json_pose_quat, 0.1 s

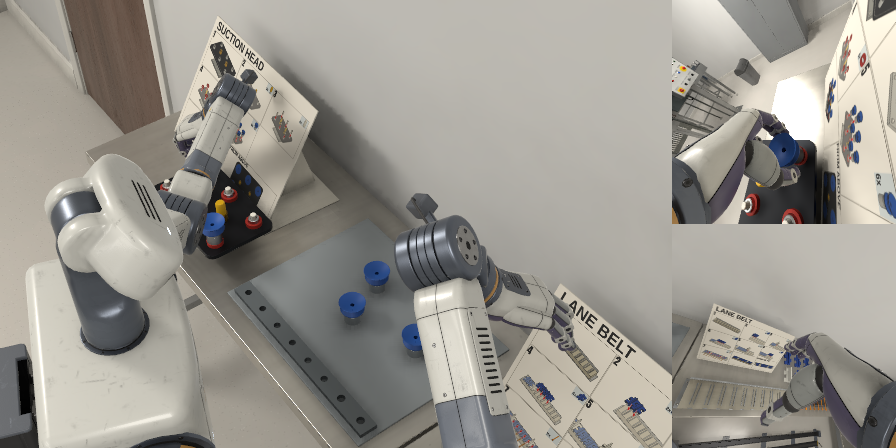R 500 -118 519, 0 0 -100, 100 0 0, 96, tips 15 -12 123, 21 106 124, 4 106 125, -13 107 122, -28 104 102. L 252 828 105, 2 1 -100, 77 -64 1, 50, tips 15 -15 124, 24 -79 125, 6 -79 125, -10 -40 66, -21 -39 59. Base. Camera 122 -775 1445, 18 69 -70, 96 -28 -3
{"right": {"position": [0.500, -0.118, 0.519], "rotation": [0.001, 0.707, 0.707, 0.000], "gripper": 0.096, "thumb": [0.015, -0.012, 0.123], "index": [0.021, 0.106, 0.124], "middle": [0.004, 0.106, 0.125], "ring": [-0.013, 0.107, 0.122], "little": [-0.028, 0.104, 0.102]}, "left": {"position": [0.252, 0.828, 0.105], "rotation": [0.001, 0.906, 0.423, 0.009], "gripper": 0.050, "thumb": [0.015, -0.015, 0.124], "index": [0.024, -0.079, 0.125], "middle": [0.006, -0.079, 0.125], "ring": [-0.010, -0.040, 0.066], "little": [-0.021, -0.039, 0.059]}, "base": [0.000, 0.000, 0.000]}

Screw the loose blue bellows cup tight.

{"right": {"position": [0.500, -0.117, 0.519]}, "left": {"position": [0.250, 0.828, 0.106], "rotation": [0.000, 0.848, 0.530, 0.002], "gripper": 0.040, "thumb": [0.015, -0.020, 0.124], "index": [0.024, -0.074, 0.125], "middle": [0.006, -0.074, 0.125], "ring": [-0.010, -0.040, 0.065], "little": [-0.022, -0.039, 0.059]}}
